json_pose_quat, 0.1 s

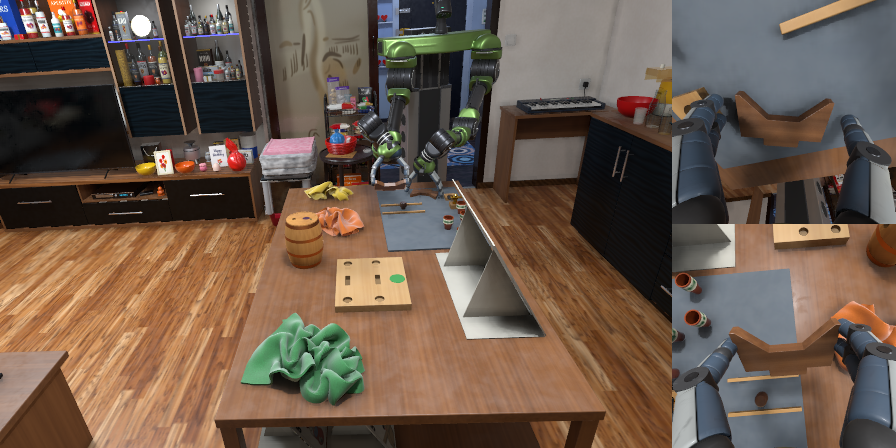R 662 -504 974, 56 -19 -81, -27 -96 4, 105, tips 0 -60 147, 12 62 147, -12 62 147. L 496 -288 839, -4 4 -100, -61 -79 -1, 126, tips 0 74 145, 12 -73 147, -12 -73 147. Base. Camera 2071 -1048 1552, -87 20 -44, 26 96 -6
{"right": {"position": [0.662, -0.504, 0.974], "rotation": [0.060, 0.942, -0.126, 0.304], "gripper": 0.105, "thumb": [0.000, -0.060, 0.147], "index": [0.012, 0.062, 0.147], "middle": [-0.012, 0.062, 0.147]}, "left": {"position": [0.496, -0.288, 0.839], "rotation": [0.012, -0.946, 0.323, 0.027], "gripper": 0.126, "thumb": [0.000, 0.074, 0.145], "index": [0.012, -0.073, 0.147], "middle": [-0.012, -0.073, 0.147]}, "base": [0.000, 0.000, 0.000]}

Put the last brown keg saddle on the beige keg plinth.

{"right": {"gripper": 0.091, "thumb": [0.000, -0.023, 0.146], "index": [0.012, 0.031, 0.148], "middle": [-0.012, 0.029, 0.148]}, "left": {"position": [0.495, -0.288, 0.825], "rotation": [0.012, -0.946, 0.323, 0.026]}}
